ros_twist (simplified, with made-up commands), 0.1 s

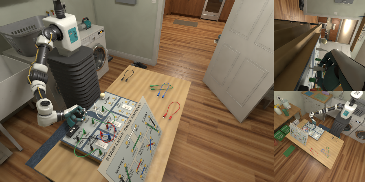R 520 -483 69, 80 27 -53, -23 96 14, 0, tips 15 36 105, 18 56 108, 6 45 62, -10 43 55, -22 42 51. Base. Camera 1027 -895 830, -29 68 -67, 91 41 3

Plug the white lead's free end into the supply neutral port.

twist: {linear: {x: 0.000, y: 0.000, z: 0.000}, angular: {x: -0.01, y: 0.01, z: 0.03}}
gripper: {position: 0.000}
thumb: {thumb_x: -0.011, thumb_y: 0.005, thumb_z: -0.002}
index: {index_x: 0.000, index_y: 0.000, index_z: 0.000}
middle: {middle_x: 0.000, middle_y: 0.000, middle_z: 0.000}
ring: {ring_x: 0.000, ring_y: 0.000, ring_z: 0.000}
little: {little_x: 0.000, little_y: 0.000, little_z: 0.000}
cmd_vel: {linear: {x: 0.000, y: 0.000}, angular: {z: 0.00}}
